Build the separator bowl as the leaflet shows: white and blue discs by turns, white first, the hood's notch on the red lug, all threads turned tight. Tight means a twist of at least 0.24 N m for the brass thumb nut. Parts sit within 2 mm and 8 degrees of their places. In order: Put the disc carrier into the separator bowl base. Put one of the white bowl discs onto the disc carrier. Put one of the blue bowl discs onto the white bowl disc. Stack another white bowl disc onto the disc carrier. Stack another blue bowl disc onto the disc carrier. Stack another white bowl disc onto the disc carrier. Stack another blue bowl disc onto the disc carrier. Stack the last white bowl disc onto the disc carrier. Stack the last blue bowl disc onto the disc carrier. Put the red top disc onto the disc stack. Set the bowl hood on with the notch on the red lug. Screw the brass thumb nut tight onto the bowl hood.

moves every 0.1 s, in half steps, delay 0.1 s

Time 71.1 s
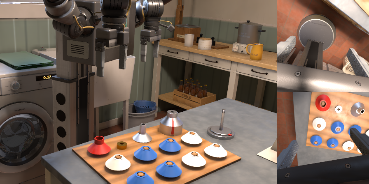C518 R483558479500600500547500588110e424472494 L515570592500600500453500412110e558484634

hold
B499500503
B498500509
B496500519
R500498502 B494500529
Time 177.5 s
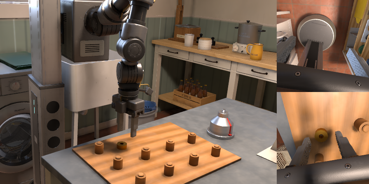C518 R494619498500600500577500436053e505488511 L487570670500600500553500415110e473484728

hold
hold
R500500500
hold
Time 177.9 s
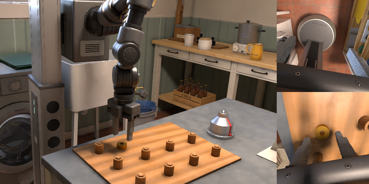C518 R492620497500600500579500438053e505490510 L487570670500600500553500415110e473484728

R500514500
R500536502500498500500
R499548504
R500542502500498500500
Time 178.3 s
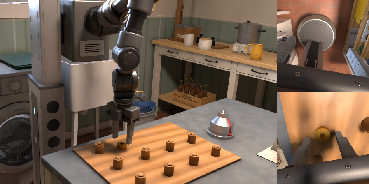C518 R492626498500600500579500439053e506496508 L487570670500600500553500415110e473484728

R500526500500500500474
R500510500500500500500
hold
hold
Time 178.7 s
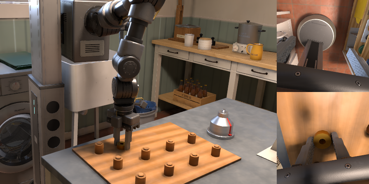C518 R492630498500600500579500439035e507499506 L487570670500600500553500415110e473484728

hold
hold
R500484502
R505458503500498500490
R525442513500492500500
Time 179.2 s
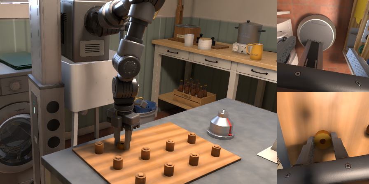C518 R493628498500600500579500439035e506495508 L487570670500600500553500415110e473484728

R556442528500482500500
R585454542500476500500
R608466551500474500500
R619472555500472500500
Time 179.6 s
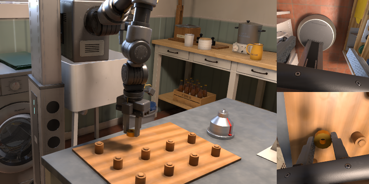C518 R506617504500600500587500450035e509484516 L487570670500600500553500415110e473484728

R619474555500472500500
R620474557500472500500
R622474559500472500500e545490543
R624474558502472500500e547494543
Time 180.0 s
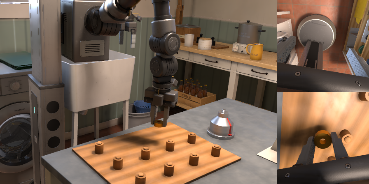C518 R531612515500600500595500468035e517481524 L487570670500600500553500415110e473484728

R621476557502474498500
R621474557500474498500
R622474559500472498500
R620474559500472498500
